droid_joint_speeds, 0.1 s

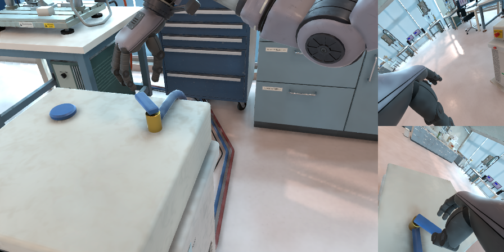R joints 40 32 69 57 -90 -53, 602 -451 168, 1 0 -100, 69 73 0, 39, tips 15 20 124, 23 74 125, 5 74 125, -13 74 122, -33 71 109. L joints 32 28 98 28 -92 4, 593 425 249, 0 0 -100, -100 0 0, 96, tips 15 12 123, 26 -105 124, 5 -106 125, -16 -106 122, -40 -102 103. Torso joints 606. Camera 318 71 453, 28 -77 -58, -95 -29 -7

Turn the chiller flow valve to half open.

[-0.50, 0.56, 0.88, 0.61, -0.03, 0.66, 0.40, -0.008, -0.029, -0.008, 0.003, 0.027, 0.001, 0.000, 0.034, 0.000, -0.003, 0.032, 0.000, -0.008, 0.037, 0.000, -0.02, 0.01, 0.02, 0.01, -0.01, 0.01, 0.00, 0.000, 0.000, 0.000, 0.000, 0.000, 0.000, 0.000, 0.000, 0.000, 0.000, 0.000, 0.000, 0.000, 0.000, 0.000, -0.001]
